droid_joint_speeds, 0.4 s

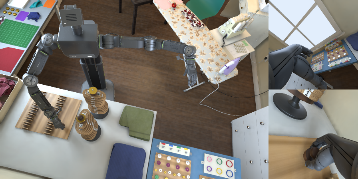R joints 67 33 -126 61 29 -2 68, 562 -228 43, 0 0 -100, 87 49 0, 31, tips 12 16 104, 20 60 105, 5 59 105, -8 34 47, -18 35 43. L joints 142 85 -110 36 106 -73 -48, 400 756 560, 30 3 -95, -95 -9 -30, 81, tips 13 10 103, 18 -89 104, 3 -90 105, -11 -90 102, -24 -88 86. Torso joints 910. Base. Camera 928 263 1569, -41 10 -90, 7 99 8

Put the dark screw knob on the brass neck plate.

[0.63, 0.23, -0.25, 0.99, 0.02, -0.42, 0.04, 0.81, 0.000, 0.000, 0.000, 0.000, 0.000, 0.000, 0.000, 0.000, 0.000, 0.000, 0.002, 0.001, 0.000, 0.000, 0.000, -0.01, 0.00, 0.00, 0.00, 0.01, 0.01, 0.00, 0.00, 0.000, 0.000, 0.000, 0.000, 0.000, 0.000, 0.000, 0.000, 0.000, 0.000, 0.000, 0.000, 0.000, 0.000, 0.000, 0.002, 0.000, 0.000, 0.000]
